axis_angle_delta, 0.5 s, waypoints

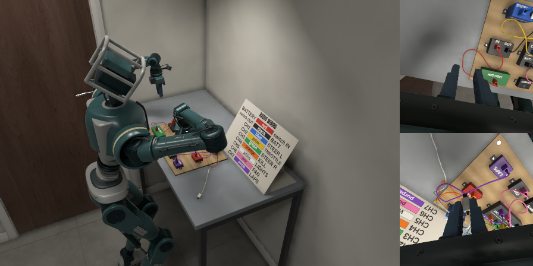R 346 -84 159, 25 8 -97, -82 56 -16, 13. L 358 388 203, 8 0 -100, 0 -100 0, 25. Base. Camera -169 -1259 1109, 35 74 -57, 90 -43 -1

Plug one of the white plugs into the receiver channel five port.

right position: 1.8 15.8 -0.8; rotation: 0.70 -0.12 0.70 34.6; gripper: 0.0
left position: 0.0 0.0 0.0
